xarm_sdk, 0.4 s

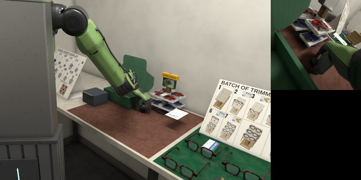R 377 -520 16, 0 0 -100, -43 -90 0, 31, tips 15 15 125, 15 79 126, 6 44 74, -10 40 66. Base. Camera -820 -274 578, 93 -15 -34, -13 -99 7
arm.set_servo_cartesian([377.1, -520.0, 16.3, -179.9, 0.0, -25.5])
arm.set_gripper_position(275)
arm.move_thumb(14.7, 15.2, 124.7)
arm.move_index(14.6, 78.8, 125.8)
arm.move_middle(6.0, 43.8, 74.3)
arm.move_ring(-9.5, 40.4, 66.1)
base.move(0.0, 0.0, 0.0)

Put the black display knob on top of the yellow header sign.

arm.set_servo_cartesian([376.8, -520.2, 16.6, -179.9, -0.1, -25.5])
arm.set_gripper_position(163)
arm.move_thumb(14.8, 24.2, 124.8)
arm.move_index(14.7, 69.3, 125.9)
arm.move_middle(5.9, 43.8, 74.5)
arm.move_ring(-9.6, 40.6, 65.5)
